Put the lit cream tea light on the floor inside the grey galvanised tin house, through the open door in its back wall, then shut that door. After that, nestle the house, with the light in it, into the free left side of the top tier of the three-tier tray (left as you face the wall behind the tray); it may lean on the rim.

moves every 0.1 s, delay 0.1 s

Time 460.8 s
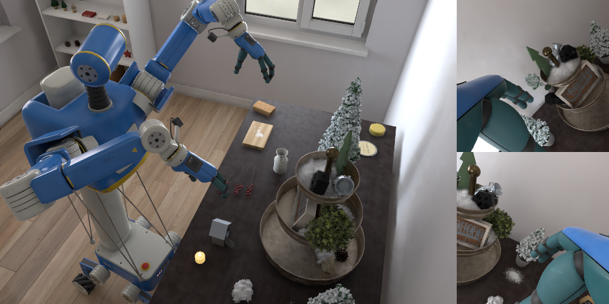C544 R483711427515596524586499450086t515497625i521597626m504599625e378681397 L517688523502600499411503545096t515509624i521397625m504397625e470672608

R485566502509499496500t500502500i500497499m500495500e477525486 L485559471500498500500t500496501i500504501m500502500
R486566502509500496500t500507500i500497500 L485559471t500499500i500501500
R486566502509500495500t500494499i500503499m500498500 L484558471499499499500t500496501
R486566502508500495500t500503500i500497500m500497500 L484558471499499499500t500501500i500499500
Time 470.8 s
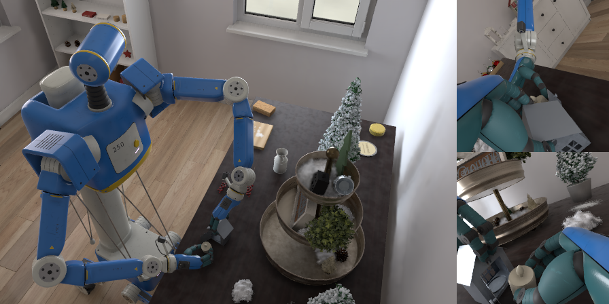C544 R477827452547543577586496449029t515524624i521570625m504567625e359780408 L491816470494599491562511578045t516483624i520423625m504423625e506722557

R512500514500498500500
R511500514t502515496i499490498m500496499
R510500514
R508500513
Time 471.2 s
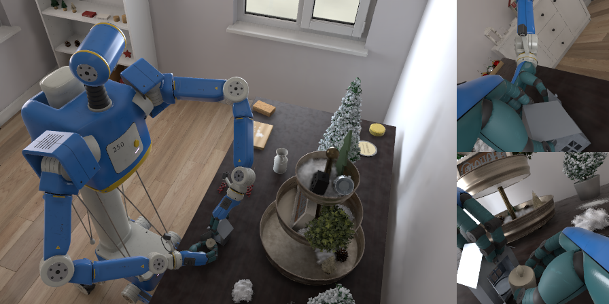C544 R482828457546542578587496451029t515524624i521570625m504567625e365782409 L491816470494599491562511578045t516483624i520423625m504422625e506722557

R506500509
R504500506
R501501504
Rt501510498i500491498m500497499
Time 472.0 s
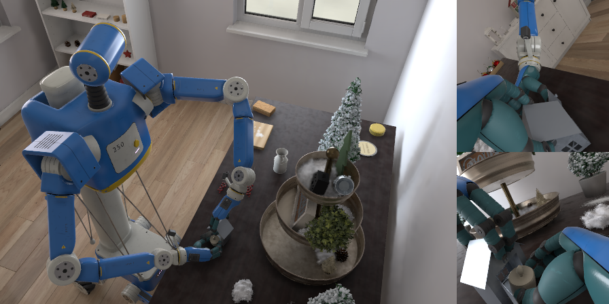C544 R485829460546543578587496451032t515523625i521572626m504568625e367784411 L491816470494599491562511578045t516483624i520423625m504422625e506722557

Rt500495500i500506500m500507500
Ri500503500
Ri500500499
Rt500499500i500499500
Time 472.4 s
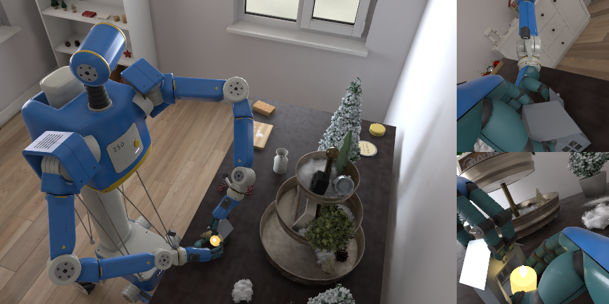C544 R485829460546543578587496451042t515519624i521577626m504575625e367784411 L491816470494599491562511578045t516483624i520423625m504423625e506722557

R499498500i500499500 Lt499486498i500510499
hold
R500499499
R499499499
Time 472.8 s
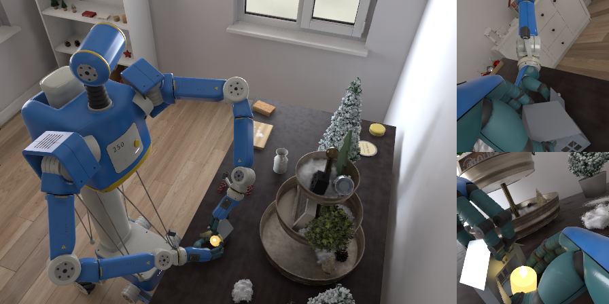C544 R485829460546543578587496451042t515518624i521575625m504575625e367783410 L491816470494599491562511578045t514483624i521423626m504422625e506722557

R497499497
R494498495
R490499492500503500500
R488500491500507500500t500506500i500494500m500494500
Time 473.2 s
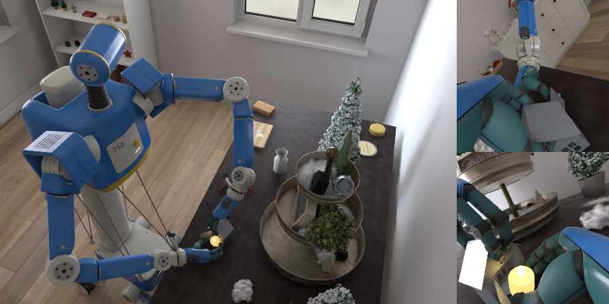C544 R483829458546542578587496451042t515518624i521575625m504575625e365783410 L491816470494599491562511578045t514483624i521423626m504422625e506722557

R487501493500513500500t500512500i500488500m500488500e472518520
R489501496500516499500t500512500i500488500m500488500
R492501497500514499500t500511500i500488500m500488500 Lt502486498i500510498
R495500498500510500500t500502499i500498499m500499499 L499498501
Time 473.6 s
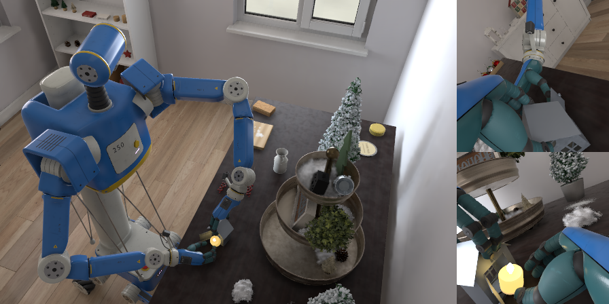C544 R479830455559542569577496436020t515529625i521564626m504564626e354791420 L491816470494599491562511578045t514483624i521423626m504422625e506722557

Rt501507498i500495499m500497499
R499500500500502500500t500500499i500499500m500499500
R501499501t500505499i500495499m500496499
R502499504t500508498i500493498m501496499
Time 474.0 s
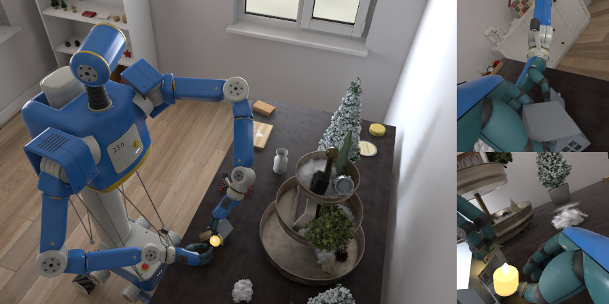C544 R479831454563542565573496431011t516534623i521560625m504560625e352792423 L491816470494599491562511578045t515483624i521423625m504422625e506722557

R504499508t500501501i500499500m500499500
R505499510t500496501i500503501m500501501
R506499510t500500501i500500501m500499500
R506498509t501508497i500494498m500496499
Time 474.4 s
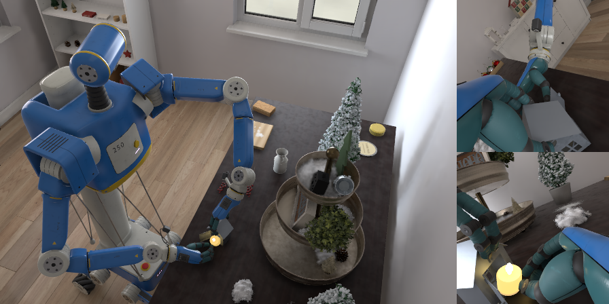C544 R481831457563542565573496432009t515535624i521558625m504559625e354794425 L491816470494599491562511578045t515483624i521423625m504423625e506722557

R505497508t500506499i500495499m500497500 L499498500500500500500
R504496509t500501499i500497499m500499500
R503497509
R504495507t499495502i500504501m500503500
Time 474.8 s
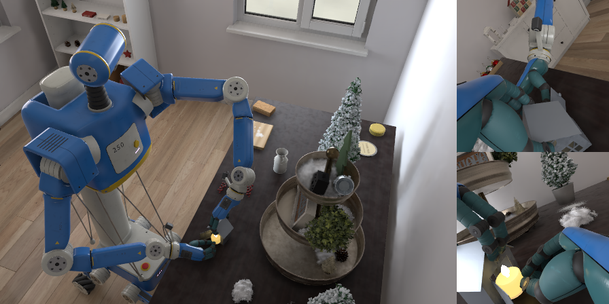C544 R483830460563542565573496431000t516540622i521554624m504556625e356795426 L491816470494599491562511578045t515484624i521424625m504423625e506722557

R504495507
R504495508m500502501
R504497508t500499501
R504497507
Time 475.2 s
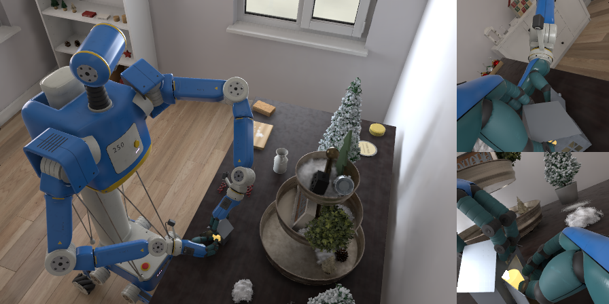C544 R485828462563542565573496432008t515535624i521558625m504559625e358796427 L491816470494599491562511578045t515484624i521424625m504423625e506722557

R503498505
hold
R498499499
R495499495
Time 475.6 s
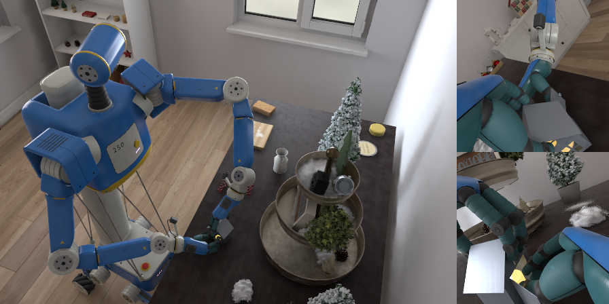C544 R486828464563542565573496432008t515535625i521558625m504559625e359796427 L491816470493599491562511578045t515484624i521424625m504423625e506722557

R489498488
R484497482
R479496478
R476495477
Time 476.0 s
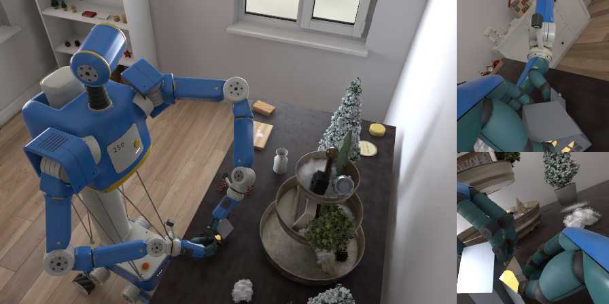C544 R481828459563543565573496431008t515535625i521558625m504558625e353793424 L491816470493599491562511578045t515484624i521424625m504423625e506722557

R479495482
R485496488
R493497494
hold
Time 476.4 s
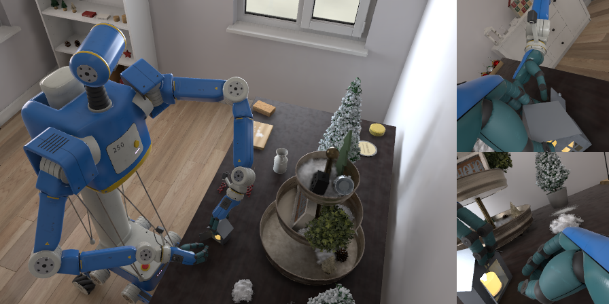C544 R474826452563542565573496432008t515535625i521558625m504558625e347789421 L491816470493599491562511578045t515484624i521424625m504423625e506722557

hold
R499499501
hold
R497499503500501500500
R494500507500503500500
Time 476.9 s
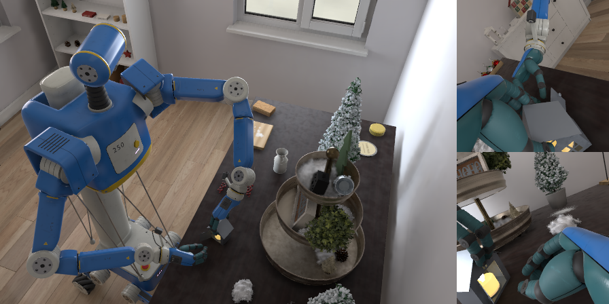C544 R474826452563542565573496431008t515535625i521558625m504558625e346789421 L491816470493599491562511578045t515484624i521424625m504423625e506722557

R487501514500505500500e484511522
R479502523500508500500e474515539
R472503529500511500500e465517558
R470503532500513499500e462515574
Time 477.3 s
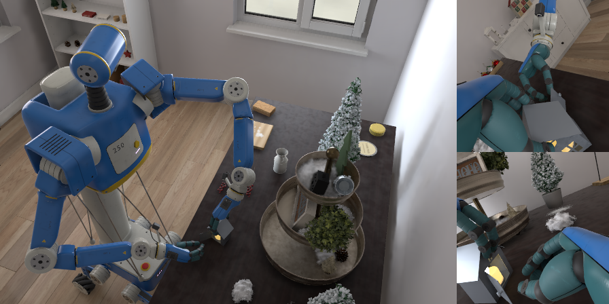C544 R468828458568542559567497426008t515535625i521558625m504558625e337795436 L491816470493599491562511578045t515484624i521424625m504423625e506722557

R478503530499513499500e471512576
R492503527499511500500e488510570
R507502522500510500500e504510560
R518502518500509500500
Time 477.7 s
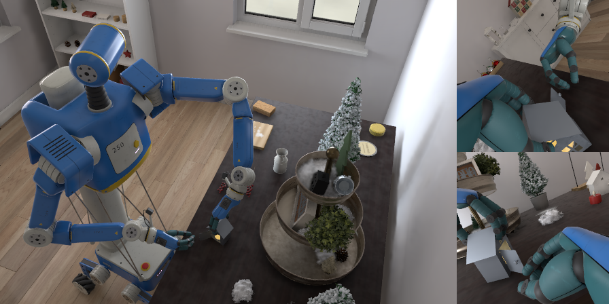C544 R462829469577543547553496416008t515535625i521558625m504558625e331799465 L491816470494599491562511578045t515484624i521424625m504423625e506722557

R520501509500506500500
R517500497500503500500
R513499487500499500500
R512499482500495500500
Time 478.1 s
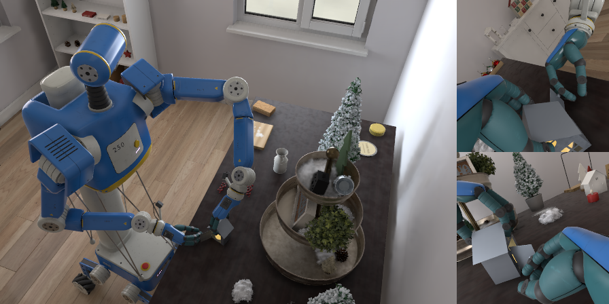C544 R470830471581543541547496412008t515535625i521558625m504558625e338802469 L491816470493599491562511578045t515484624i521424625m504423625e506722557

R512499482500491500500
R515499483500486500500
R516499487500483500500
R517498489500481500500
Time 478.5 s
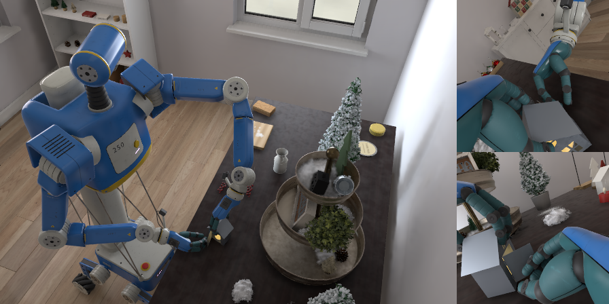C544 R475830464574543552560496420008t515535625i521558625m504558625e345801444 L491816470494599491562511578045t515484624i521424625m504423625e506722557

R515499493500482500500
R514498497500484500500
R511499500500488500500
R507498502500493500500
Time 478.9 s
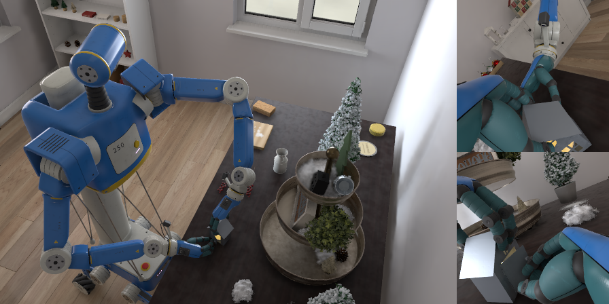C544 R481830462560542568576496436008t515535625i521558625m504558625e357793423 L491816470493599491562511578045t515484624i521424625m504423625e506722557

R504498503
R502498503500499500500
hold
hold
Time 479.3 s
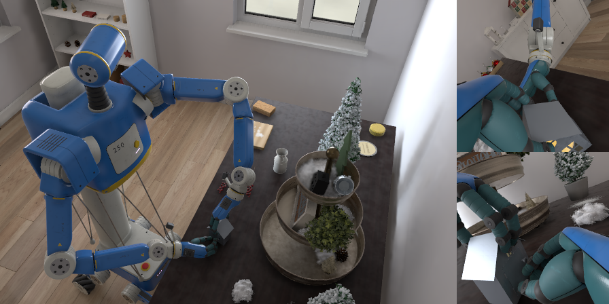C544 R483830463557542571579496439008t515535625i521558625m504558625e359792421 L491816470494599491562511578045t515484624i521424625m504423625e506722557

R498499500
R495499497i500501501
R490497490
R485494482 Lt502485498i500508499
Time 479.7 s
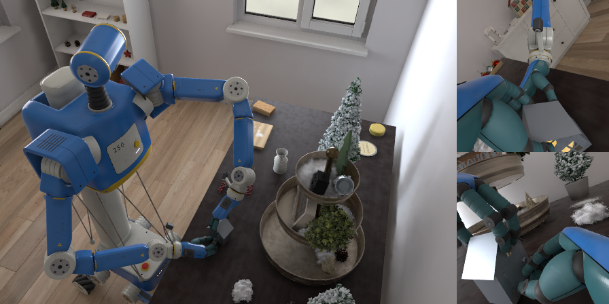C544 R482830462557542571579496439008t515535625i521559626m504558625e357792421 L491816470493599491562511578045t515484624i521424625m504423625e506722557

R482488475i500499500
R481481469
R484478471
R488482478
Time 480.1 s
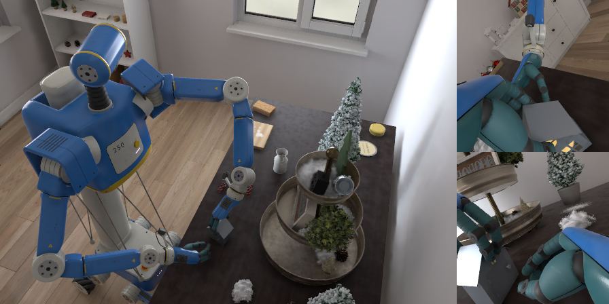C544 R475825451557543571579496439008t515535625i521558626m504558625e350783412 L491816470493599491562511578045t516484624i521423625m504423625e506722557

R493489488
R497495495
R499498500
hold
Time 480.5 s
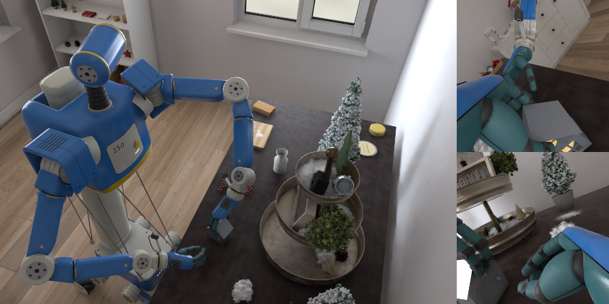C544 R472821447557542571579496439008t515535625i521558626m504558625e348780410 L491816470493599491562511578045t516484624i521423625m504423625e506722557

hold
hold
hold
R499499501
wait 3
L499492501500498500500
L499484501500495500500
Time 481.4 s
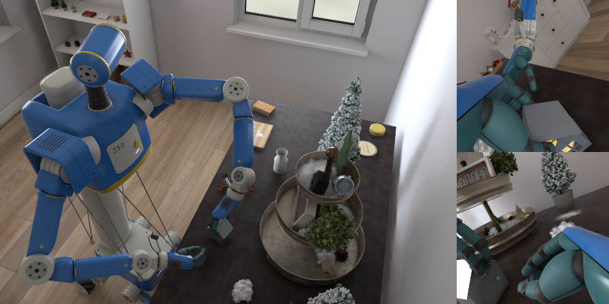C544 R472822447557542571579496439008t515535625i521558626m504558625e348780410 L491816470493599491561511578045t516484624i521423625m504423625e506721557

L500470502499491500500
L501458504499486500500
L506448508499481500500
L512443512499477500500
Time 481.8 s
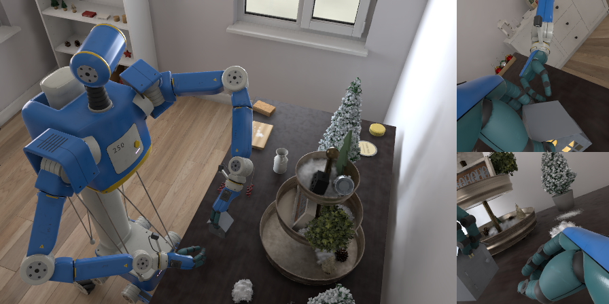C544 R472822447557542571579496439008t515535625i521558626m504558625e348780410 L492801471495599489546512588045t516484624i521423625m504423625e505707563

L519438516499473500500
L523436519500471500500
L525436520500471500500
L524438519500472500500
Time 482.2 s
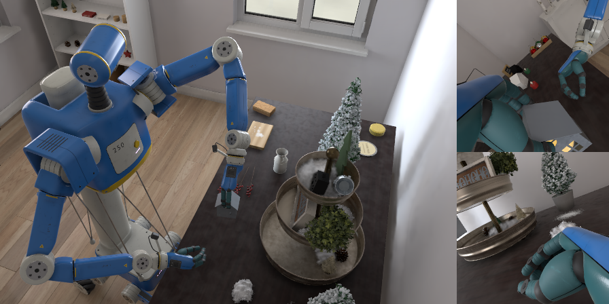C544 R472822447557542571579496439008t515535625i521558626m504558625e348780410 L501776478500599487509513599045t516484624i521423625m504423625e495681572

L518454514500479500500
L512470509501486500500
L508481507501491500500
R500499500 L508483506501492500500
